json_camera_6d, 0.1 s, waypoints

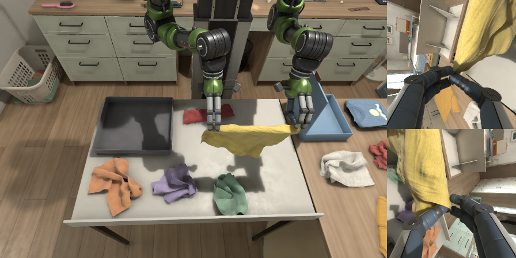R 62 -11 678, 2 100 -2, -7 -2 -100, 0, tips 0 -11 147, 12 5 148, -12 3 147. L 328 -14 690, 1 100 -2, -22 3 97, 0, tips 0 6 143, 12 -6 144, -12 -6 145. Base. Camera 868, 3 -55 -83
{"right": {"position": [0.062, -0.011, 0.678], "rotation": [0.998, -0.018, -0.065, -0.065, -0.024, -0.998], "gripper": 0.000, "thumb": [0.000, -0.011, 0.147], "index": [0.012, 0.005, 0.148], "middle": [-0.012, 0.003, 0.147]}, "left": {"position": [0.328, -0.014, 0.690], "rotation": [-0.975, 0.005, -0.221, -0.221, 0.025, 0.975], "gripper": 0.000, "thumb": [0.000, 0.006, 0.143], "index": [0.012, -0.006, 0.144], "middle": [-0.012, -0.006, 0.145]}, "base": [0.000, 0.000, 0.000]}

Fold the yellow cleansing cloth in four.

{"right": {"position": [0.063, -0.006, 0.683], "rotation": [0.998, -0.016, -0.069, -0.069, -0.026, -0.997], "gripper": 0.000, "thumb": [0.000, 0.007, 0.138], "index": [0.012, -0.011, 0.141], "middle": [-0.012, -0.010, 0.141]}, "left": {"position": [0.327, -0.015, 0.687], "rotation": [-0.974, 0.005, -0.228, -0.228, 0.027, 0.973], "gripper": 0.000, "thumb": [0.000, -0.001, 0.139], "index": [0.012, 0.000, 0.142], "middle": [-0.012, 0.000, 0.142]}, "base": [0.000, 0.000, 0.000]}
